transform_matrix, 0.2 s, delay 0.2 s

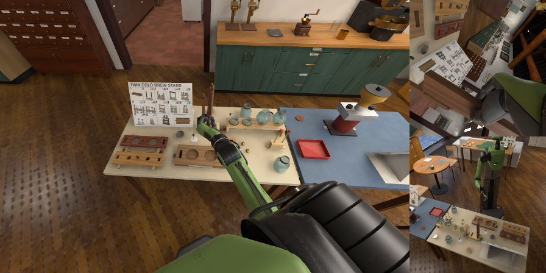R 565 -265 341, 80 -59 -8, 60 80 0, 11, tips 16 37 125, 22 63 127, 5 63 126, -10 40 66. Base. Head -25 52. Camera 119 -32 856, 56 -26 -79, -42 -91 0
matrix: -0.065 0.597 0.800 0.565 0.052 0.803 -0.594 -0.265 -0.997 0.003 -0.083 0.341; gripper: 0.011; thumb: 0.016 0.037 0.125; index: 0.022 0.063 0.127; middle: 0.005 0.063 0.126; ring: -0.010 0.040 0.066
base: 0.000 0.000 0.000
head: -0.437 0.909

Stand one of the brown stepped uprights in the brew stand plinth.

matrix: -0.063 0.597 0.800 0.564 0.052 0.802 -0.595 -0.266 -0.997 0.004 -0.082 0.342; gripper: 0.000; thumb: 0.016 0.058 0.118; index: 0.021 0.054 0.125; middle: 0.005 0.052 0.121
base: 0.000 0.000 0.147
